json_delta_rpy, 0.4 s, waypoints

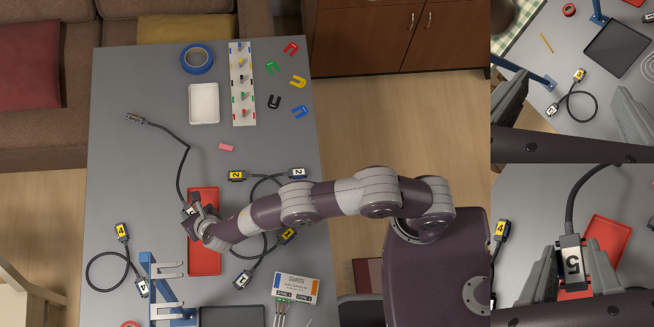R 648 -289 186, 38 -56 -73, -82 -58 2, 34. L 425 247 407, 60 -32 -73, -76 -51 -40, 94. Base. Camera 474 279 1781, 1 -41 -91, -100 2 -2

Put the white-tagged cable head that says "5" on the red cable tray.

{"right": {"position": {"x": -7.4, "y": 40.1, "z": -98.3}, "rotation": {"roll": 2.4, "pitch": 1.6, "yaw": 0.2}, "grip": 0.00}, "left": {"position": {"x": -0.1, "y": -0.2, "z": 0.0}}, "base": {"forward": 0.1, "left": 0.0, "turn_left": 0.0}}
